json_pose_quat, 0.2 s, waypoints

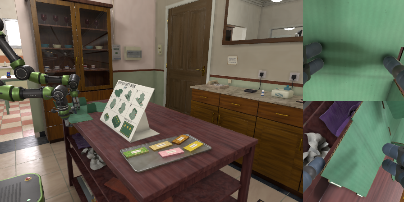R 461 -247 23, 41 64 -64, 35 54 77, 74, tips 0 -46 145, 12 45 147, -12 45 147. L 547 64 19, 4 0 -100, -2 100 0, 79, tips 0 48 146, 12 -48 146, -12 -47 146. Base. Camera 252 -1503 431, 54 81 -24, 84 -55 1
{"right": {"position": [0.461, -0.247, 0.023], "rotation": [0.119, 0.254, 0.870, 0.405], "gripper": 0.074, "thumb": [0.000, -0.046, 0.145], "index": [0.012, 0.045, 0.147], "middle": [-0.012, 0.045, 0.147]}, "left": {"position": [0.547, 0.064, 0.019], "rotation": [0.019, -0.012, 1.000, 0.000], "gripper": 0.079, "thumb": [0.000, 0.048, 0.146], "index": [0.012, -0.048, 0.146], "middle": [-0.012, -0.047, 0.146]}, "base": [0.000, 0.000, 0.000]}

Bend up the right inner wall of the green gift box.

{"right": {"position": [0.468, -0.237, 0.035], "rotation": [0.119, 0.254, 0.870, 0.406], "gripper": 0.075, "thumb": [0.000, -0.047, 0.145]}, "left": {"position": [0.544, 0.066, 0.008], "rotation": [0.017, -0.011, 1.000, 0.001], "gripper": 0.078, "index": [0.012, -0.047, 0.146], "middle": [-0.012, -0.047, 0.147]}}
